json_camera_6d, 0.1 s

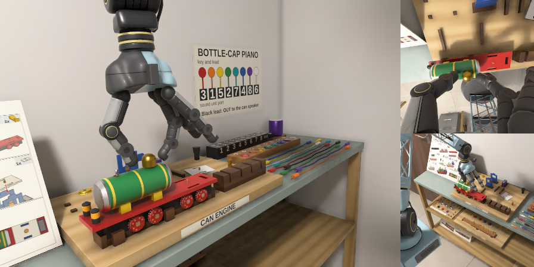R -96 33 494, 6 98 19, 84 -16 52, 39, tips 0 -32 176, 30 124 157, 0 30 178, -30 124 158. Camera 280, -6 -98 -19
{"arm": {"position": [-0.096, 0.033, 0.494], "rotation": [-0.536, -0.130, 0.834, 0.842, -0.155, 0.517], "gripper": 0.039, "thumb": [0.000, -0.032, 0.176], "index": [0.030, 0.124, 0.157], "middle": [0.000, 0.030, 0.178], "ring": [-0.030, 0.124, 0.158]}}

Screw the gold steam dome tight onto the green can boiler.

{"arm": {"position": [-0.096, 0.026, 0.492], "rotation": [-0.672, -0.100, 0.734, 0.738, -0.173, 0.652], "gripper": 0.039, "thumb": [0.000, -0.032, 0.176], "index": [0.030, 0.125, 0.157], "middle": [0.000, 0.030, 0.178], "ring": [-0.030, 0.124, 0.158]}}
